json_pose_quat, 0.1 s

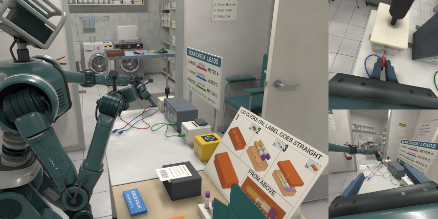R 369 -92 337, 38 92 -7, 89 -34 31, 110. L 641 552 53, 58 -3 -82, -3 -100 1, 13. Base. Camera 221 -1064 611, 27 90 -33, 96 -29 -1
{"right": {"position": [0.369, -0.092, 0.337], "rotation": [0.285, -0.534, -0.500, -0.620], "gripper": 0.110}, "left": {"position": [0.641, 0.552, 0.053], "rotation": [0.011, 0.953, -0.012, 0.303], "gripper": 0.013}, "base": [0.000, 0.000, 0.000]}

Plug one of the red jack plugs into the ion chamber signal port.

{"right": {"position": [0.370, -0.091, 0.337], "rotation": [0.286, -0.534, -0.500, -0.619]}, "left": {"position": [0.659, 0.553, 0.056], "rotation": [0.007, 0.951, -0.010, 0.309], "gripper": 0.000}, "base": [0.000, 0.000, 0.001]}
